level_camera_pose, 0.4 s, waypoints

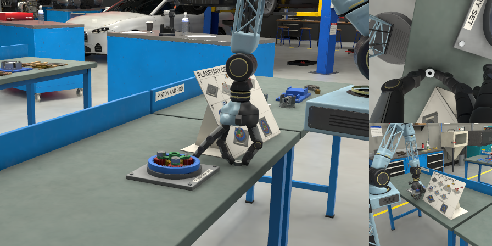R 173 467 1590, 1 100 0, -98 1 19, 19, tips 0 -24 176, 30 122 159, 0 19 177, -30 119 162. Camera 1351, 1 22 97, 100 -3 0
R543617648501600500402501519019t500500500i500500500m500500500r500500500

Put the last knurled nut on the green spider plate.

R543612648500600500402500519003t500511496i500487509m500485494r500490507
